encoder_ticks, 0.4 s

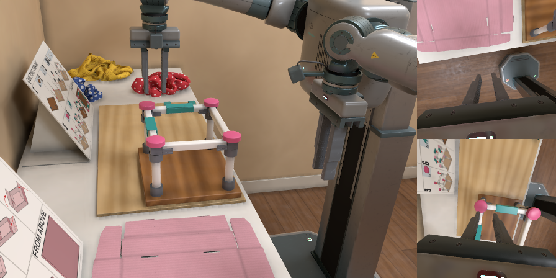R joints 103 18 -93 94 -78 90 -14, 597 -17 235, 1 0 -100, -100 1 -1, 37. L joints 84 95 -64 141 105 -101 47, 313 449 221, 0 0 -100, -2 -100 0, 31. Torso joints 695. Base. Camera 714 1100 640, -21 -87 -45, -97 22 4
3224,2247,992,3112,1161,3074,1892,37,3000,3127,1316,3651,3247,894,2578,31,695,0,0,2048

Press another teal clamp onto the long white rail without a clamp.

3195,2435,959,3277,1119,3046,1864,37,2999,3128,1314,3651,3244,896,2576,31,696,0,0,2048
